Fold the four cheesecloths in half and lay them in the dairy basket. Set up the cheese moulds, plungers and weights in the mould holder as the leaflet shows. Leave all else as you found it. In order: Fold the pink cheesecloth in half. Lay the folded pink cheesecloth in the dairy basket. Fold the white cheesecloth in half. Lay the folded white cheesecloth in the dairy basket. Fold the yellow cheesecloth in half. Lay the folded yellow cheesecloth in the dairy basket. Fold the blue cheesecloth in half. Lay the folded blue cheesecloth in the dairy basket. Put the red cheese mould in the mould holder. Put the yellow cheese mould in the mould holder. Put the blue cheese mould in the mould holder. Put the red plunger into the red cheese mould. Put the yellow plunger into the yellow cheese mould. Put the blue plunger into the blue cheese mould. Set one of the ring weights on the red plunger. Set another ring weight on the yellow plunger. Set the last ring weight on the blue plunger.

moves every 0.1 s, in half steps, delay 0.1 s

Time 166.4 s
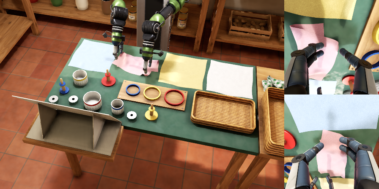C549 R470779571499600495523505597040t500471646i512528647m488527647e464710675 L512781545500600500477499403040t500529645i512472647m488472647e567710631

R489508488 L480498500
R493506490504500499500 L482498499
R492506493504500499500 L484498499
R495504494 L488498501
hold
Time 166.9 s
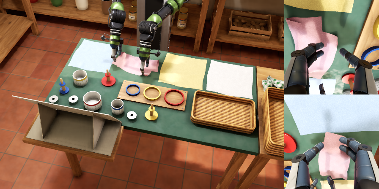C549 R468781569500600499523501597040t500471646i512528647m488527647e464710671 L508781545500600500477500403040t500529645i512472647m488472647e565710629

hold
hold
hold
R501506502 L500506500500502500500
R501512502 L500514500
R500518500 L500520500
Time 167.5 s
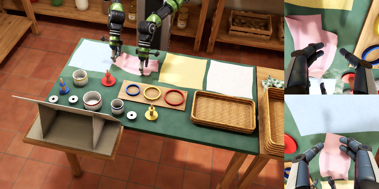C549 R468782568500600500523500597040t500471646i512528647m488527647e465710670 L507782545500600500477500403040t500529645i512472647m488472647e564710629

R500522500 L501522502
R500522500 L501522502
R503522500 L501520502500500500500
R501518502 L501520502
R501516502 L500516500
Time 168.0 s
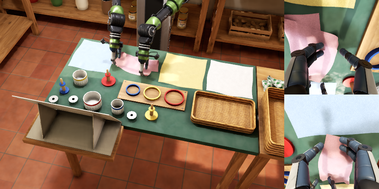C549 R468786568500600500523500597040t500471646i512528647m488527647e465710669 L507786545500600500476500403040t500530645i512472647m488472647e564709628

R500514500 L500514500
R500512500 L501512502
R500510500 L501510502
R501508502 L501508502
R501506502 L501506502
